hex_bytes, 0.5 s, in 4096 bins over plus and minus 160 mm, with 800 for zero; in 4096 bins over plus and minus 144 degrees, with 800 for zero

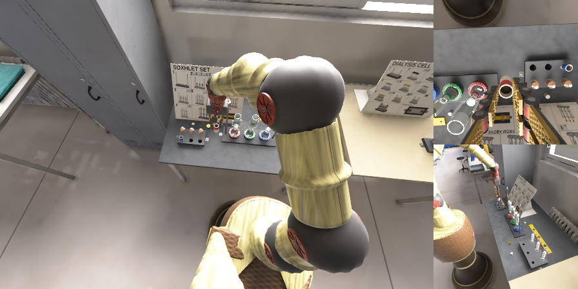R 1 741 454, -1 100 1, -99 -2 10, 23. Base. Camera 1736, 0 91 42, 100 0 0

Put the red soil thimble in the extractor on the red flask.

689442460800800800D86800800800
